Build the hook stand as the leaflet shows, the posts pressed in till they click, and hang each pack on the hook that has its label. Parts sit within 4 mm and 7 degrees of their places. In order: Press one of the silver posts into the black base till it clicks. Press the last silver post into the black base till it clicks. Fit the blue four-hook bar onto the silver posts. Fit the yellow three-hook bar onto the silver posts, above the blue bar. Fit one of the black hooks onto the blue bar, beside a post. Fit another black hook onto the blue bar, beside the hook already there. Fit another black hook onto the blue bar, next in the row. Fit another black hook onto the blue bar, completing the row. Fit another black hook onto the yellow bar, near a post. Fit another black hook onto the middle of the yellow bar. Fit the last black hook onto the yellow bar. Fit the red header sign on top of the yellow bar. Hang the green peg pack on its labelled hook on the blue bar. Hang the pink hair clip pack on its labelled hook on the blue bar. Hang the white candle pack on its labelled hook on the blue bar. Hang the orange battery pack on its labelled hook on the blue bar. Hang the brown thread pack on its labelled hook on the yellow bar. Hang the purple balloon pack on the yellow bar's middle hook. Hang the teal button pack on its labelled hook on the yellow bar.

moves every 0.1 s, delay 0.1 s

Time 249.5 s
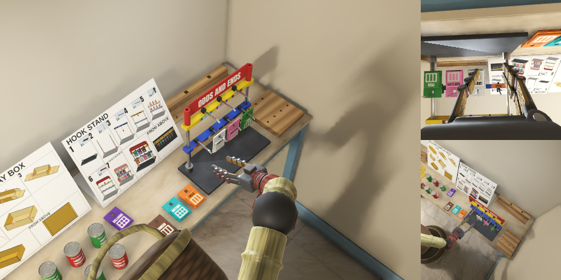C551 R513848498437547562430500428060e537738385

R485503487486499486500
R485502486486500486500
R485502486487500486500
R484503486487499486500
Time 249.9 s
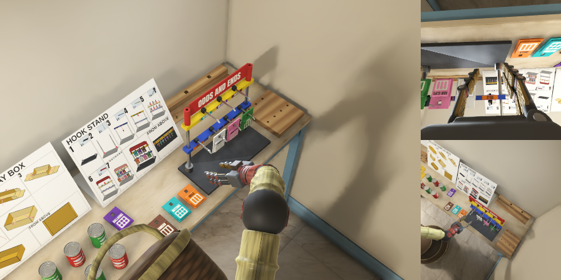C551 R507850492448570550431500428060e531729382

R485503486487499486500
R485503486487500487500
R485502486487500487500
R485502485486500487500
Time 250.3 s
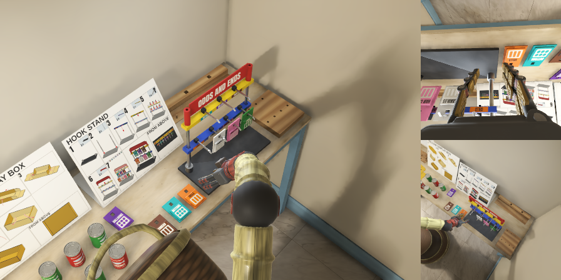C551 R501851488462585537431501427060e526723383

R485503486486500486500
R485503486486499486500
R485503485487499486500
R487503486488500487500
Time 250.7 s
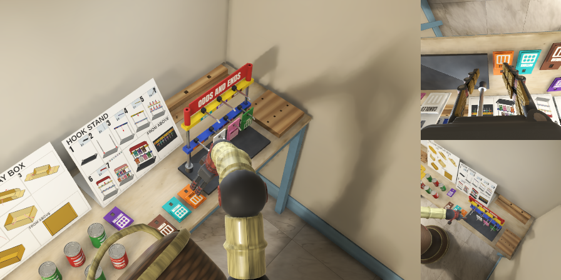C551 R494853482482597517432500427060e517720389

R489502488489501489500
R492501490491500491500
R495500493494500494500
R497499495496500497500
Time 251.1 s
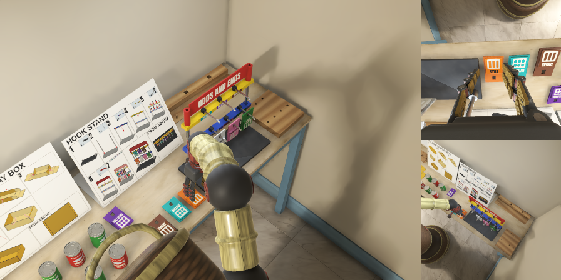C551 R490854478497600504432500427060e512722393

hold
hold
R500499499500500500500
hold
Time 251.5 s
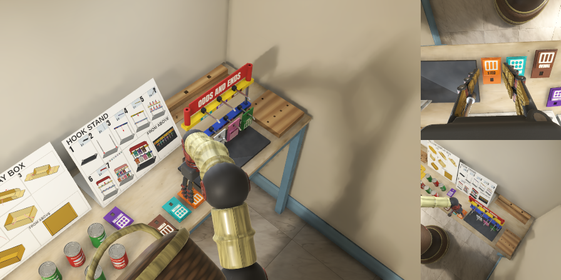C551 R489854477500600500432500427060e511723394

hold
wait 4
R499505499
R498512500
R497517500
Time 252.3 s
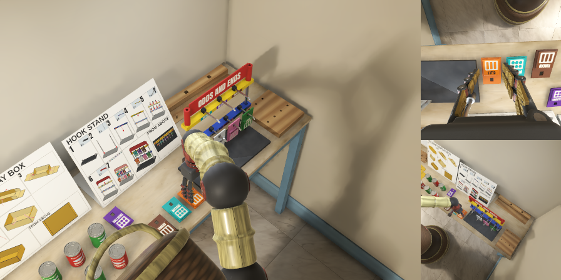C551 R489856477500600500432500427060e510724396

R498516500
R499513499
R500509499
hold
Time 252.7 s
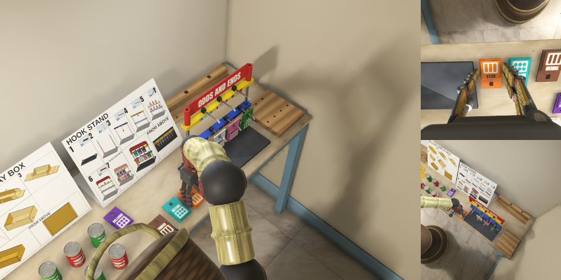C551 R488863477500600500432500427061e509727399

hold
hold
R500499499500500500487
hold
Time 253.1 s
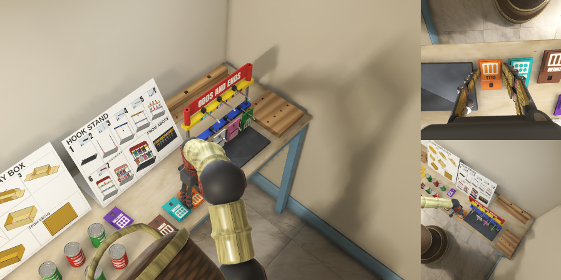C551 R488864477500600500432500427060e509727399

hold
hold
hold
hold
